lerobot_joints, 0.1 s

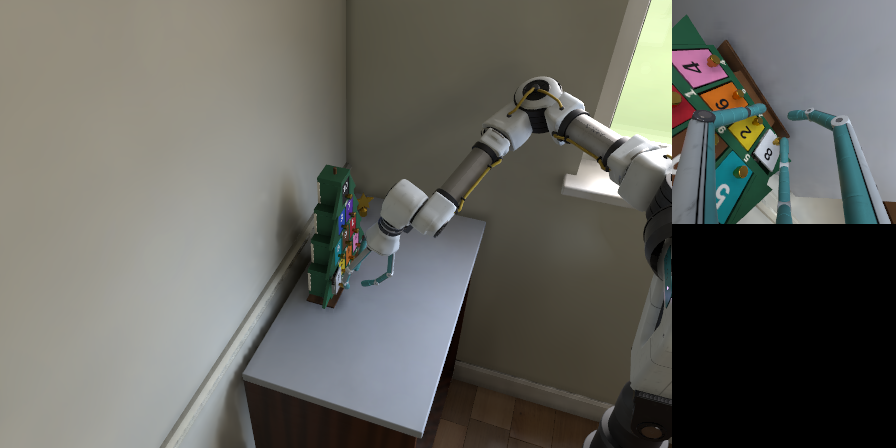R joints 98 46 -123 110 62 -54 -45, 646 -210 835, 34 2 -94, -48 86 -16, 47, tips 0 -38 199, 12 6 199, -33 20 199. Torso joints 359. Base. Camera 294 797 1912, 29 -71 -64, -93 -37 -1
{"j1.pos": 97.8, "j2.pos": 46.1, "j3.pos": -122.8, "j4.pos": 109.6, "j5.pos": 61.9, "j6.pos": -53.9, "j7.pos": -45.1, "grip.pos": 27, "thumb_x.pos": 0.0, "thumb_y.pos": -37.9, "thumb_z.pos": 199.2, "index_x.pos": 11.9, "index_y.pos": 6.2, "index_z.pos": 199.0, "middle_x.pos": -32.9, "middle_y.pos": 19.5, "middle_z.pos": 199.4, "t1.pos": 358.7, "forward.pos": 0.0, "left.pos": 0.0, "turn_left.pos": 0.0}

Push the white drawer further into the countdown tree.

{"j1.pos": 97.6, "j2.pos": 44.9, "j3.pos": -122.3, "j4.pos": 107.3, "j5.pos": 63.2, "j6.pos": -53.5, "j7.pos": -46.4, "grip.pos": 27, "thumb_x.pos": 0.0, "thumb_y.pos": -38.0, "thumb_z.pos": 199.2, "index_x.pos": 11.5, "index_y.pos": 5.8, "index_z.pos": 198.6, "middle_x.pos": -33.1, "middle_y.pos": 19.2, "middle_z.pos": 199.4, "t1.pos": 358.6, "forward.pos": -0.1, "left.pos": 0.2, "turn_left.pos": 0.0}
